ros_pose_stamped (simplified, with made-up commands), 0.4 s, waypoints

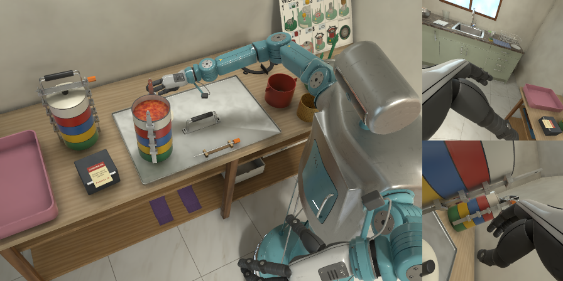R 614 -502 149, 68 -23 -70, 72 41 56, 37, tips 15 21 124, 21 73 126, 4 73 125. L 436 317 545, 44 -72 -54, -82 -57 10, 96, tips 15 12 123, 21 -106 124, 4 -106 125. Base. Camera 596 560 1137, -12 -62 -77, -99 15 4
right_pose: {position: {x: 0.6135, y: -0.5018, z: 0.1488}, orientation: {x: 0.531, y: 0.753, z: 0.109, w: 0.373}}
right_gripper: {position: 0.0373}
right_thumb: {thumb_x: 0.0151, thumb_y: 0.0209, thumb_z: 0.1239}
right_index: {index_x: 0.0211, index_y: 0.0730, index_z: 0.1255}
right_middle: {middle_x: 0.0036, middle_y: 0.0735, middle_z: 0.1248}
left_pose: {position: {x: 0.4356, y: 0.3171, z: 0.5454}, orientation: {x: 0.788, y: -0.385, z: 0.404, w: 0.261}}
left_gripper: {position: 0.0960}
left_thumb: {thumb_x: 0.0151, thumb_y: 0.0119, thumb_z: 0.1231}
left_index: {index_x: 0.0212, index_y: -0.1056, index_z: 0.1243}
left_middle: {middle_x: 0.0041, middle_y: -0.1062, middle_z: 0.1253}
base: {forward: 0.0000, left: 0.0000, turn_left: 0.000}

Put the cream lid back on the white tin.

right_pose: {position: {x: 0.6266, y: -0.5162, z: 0.0968}, orientation: {x: 0.397, y: 0.825, z: 0.014, w: 0.402}}
right_thumb: {thumb_x: 0.0149, thumb_y: 0.0210, thumb_z: 0.1239}
right_middle: {middle_x: 0.0044, middle_y: 0.0744, middle_z: 0.1253}
left_pose: {position: {x: 0.4355, y: 0.3170, z: 0.5455}, orientation: {x: 0.788, y: -0.385, z: 0.404, w: 0.261}}
base: {forward: -0.0001, left: 0.0000, turn_left: 0.000}
